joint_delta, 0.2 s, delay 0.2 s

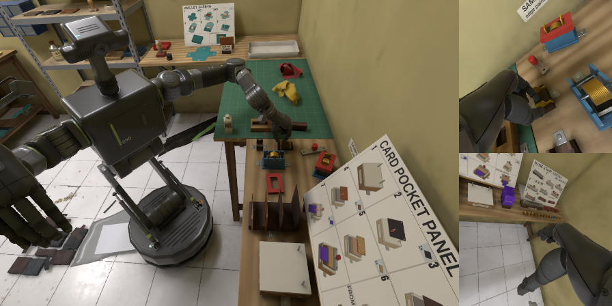R joints 122 54 -58 97 -95 113 -140, 455 -299 375, 0 0 -100, 100 0 0, 96, tips 15 -12 123, 21 106 124, 4 106 125, -13 107 122, -28 104 102. L joints 73 76 -62 115 51 -84 74, 488 426 48, 0 0 -100, -80 -60 0, 4, tips 15 -33 125, 16 -60 125, 6 -44 74, -10 -40 66, -21 -39 60. Torso joints 196. Base. Camera 854 -226 710, -51 49 -71, 73 67 -7

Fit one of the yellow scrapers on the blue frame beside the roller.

L495501498499496507503496t500492500i501507500m500500501r500500500l501500500 B500500500
